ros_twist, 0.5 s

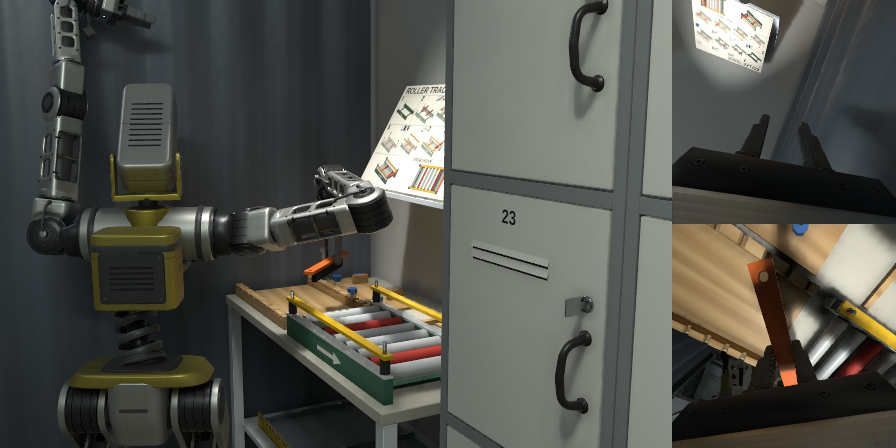R 222 -411 161, 1 0 -100, -36 -93 0, 24. L 312 44 757, 40 -87 -28, 88 45 -13, 41. Camera -1613 -412 551, 99 -1 -16, -1 -100 -1

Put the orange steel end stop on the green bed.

right_twist: {linear: {x: -0.035, y: -0.033, z: 0.006}, angular: {x: 0.01, y: 0.01, z: -0.12}}
right_gripper: {position: 0.000}
left_twist: {linear: {x: 0.000, y: 0.000, z: 0.000}, angular: {x: 0.00, y: 0.00, z: 0.00}}
left_gripper: {position: 0.041}
